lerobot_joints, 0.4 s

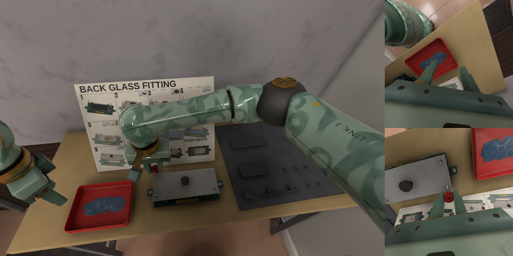R joints 89 -1 -100 87 111 -96 119, 409 77 78, 0 0 -100, 1 100 0, 22. L joints 48 73 -46 133 117 -117 49, 346 317 128, -1 0 -100, 71 71 -1, 56. Torso joints 313. Base. Head -7 49. Camera 154 -9 546, 66 -8 -75, -12 -99 0
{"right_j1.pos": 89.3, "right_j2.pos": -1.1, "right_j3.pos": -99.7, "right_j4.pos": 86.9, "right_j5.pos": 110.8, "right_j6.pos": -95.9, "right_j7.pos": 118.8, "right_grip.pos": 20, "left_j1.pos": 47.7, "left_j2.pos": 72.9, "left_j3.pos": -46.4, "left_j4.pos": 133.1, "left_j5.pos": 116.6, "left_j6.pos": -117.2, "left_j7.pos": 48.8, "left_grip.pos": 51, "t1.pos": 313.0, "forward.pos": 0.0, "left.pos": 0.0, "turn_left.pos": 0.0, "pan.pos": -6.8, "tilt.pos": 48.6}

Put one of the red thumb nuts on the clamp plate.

{"right_j1.pos": 89.0, "right_j2.pos": -0.8, "right_j3.pos": -100.4, "right_j4.pos": 89.6, "right_j5.pos": 109.9, "right_j6.pos": -95.5, "right_j7.pos": 121.2, "right_grip.pos": 0, "left_j1.pos": 47.6, "left_j2.pos": 72.9, "left_j3.pos": -46.4, "left_j4.pos": 133.1, "left_j5.pos": 116.6, "left_j6.pos": -117.2, "left_j7.pos": 48.8, "left_grip.pos": 51, "t1.pos": 313.1, "forward.pos": -0.1, "left.pos": 0.0, "turn_left.pos": 0.0, "pan.pos": -6.8, "tilt.pos": 48.6}
